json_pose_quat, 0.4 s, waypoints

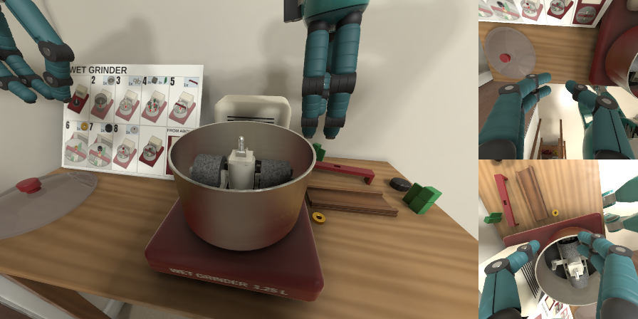R 401 -118 216, -1 -14 -99, -91 41 -5, 59, tips 0 -38 145, 12 38 147, -12 38 147. L 438 244 243, 1 0 -100, -21 -98 0, 22, tips 0 20 146, 12 -19 147, -12 -19 146. Base. Head -2 32. Camera 197 -4 276, 85 -4 -53, -4 -100 0
{"right": {"position": [0.401, -0.118, 0.216], "rotation": [0.041, 0.539, -0.839, 0.059], "gripper": 0.059, "thumb": [0.000, -0.038, 0.145], "index": [0.012, 0.038, 0.147], "middle": [-0.012, 0.038, 0.147]}, "left": {"position": [0.438, 0.244, 0.243], "rotation": [0.001, -0.994, 0.105, -0.004], "gripper": 0.022, "thumb": [0.000, 0.020, 0.146], "index": [0.012, -0.019, 0.147], "middle": [-0.012, -0.019, 0.146]}, "base": [0.000, 0.000, 0.000], "head": [-0.042, 0.559]}

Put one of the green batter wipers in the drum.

{"right": {"position": [0.406, -0.221, 0.201], "rotation": [-0.005, 0.351, -0.935, 0.052], "gripper": 0.025, "thumb": [0.000, -0.015, 0.141], "index": [0.012, 0.018, 0.144], "middle": [-0.012, 0.018, 0.144]}, "left": {"position": [0.438, 0.243, 0.244], "rotation": [0.002, -0.994, 0.105, -0.004], "thumb": [0.000, 0.021, 0.145], "middle": [-0.012, -0.019, 0.147]}}
